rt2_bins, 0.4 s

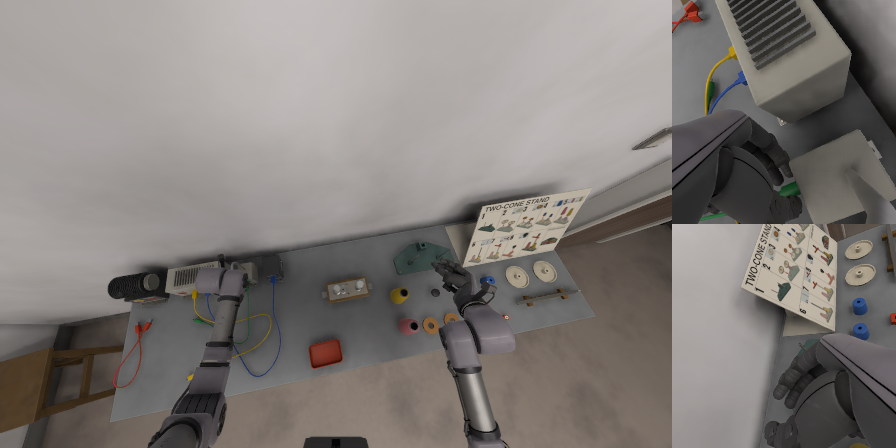R 391 -307 285, 73 53 -43, 28 -80 -53, 22, tips 15 28 124, 22 66 125, 5 65 125, -11 40 66, -27 38 59. L 366 349 55, 18 -51 -84, 30 -79 54, 18, tips 14 -30 124, 22 -64 125, 5 -64 125, -11 -41 63, -27 -38 59. Base. Head 0 65. Camera 220 0 938, 42 0 -91, 0 -100 0

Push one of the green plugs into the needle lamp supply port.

0 128 128 128 128 128 128 197 128 128 128 128 128 128 128 128 128 128 128 128 128 128 128 120 133 142 128 126 130 194 128 128 128 128 129 128 128 129 128 128 128 129 128 128 128 128 128 128 128 128
